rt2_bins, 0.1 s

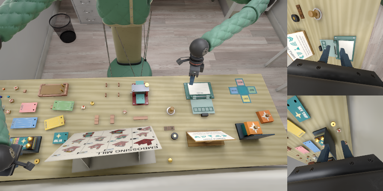R 966 -467 964, -4 -34 -94, 99 -11 -1, 38. L 585 382 954, 30 8 -95, -91 32 -26, 32. Base. Camera 1026 56 1722, -42 5 -91, 5 100 4

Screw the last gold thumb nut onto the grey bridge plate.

0 129 131 108 128 128 128 167 128 128 128 128 128 128 180 128 128 128
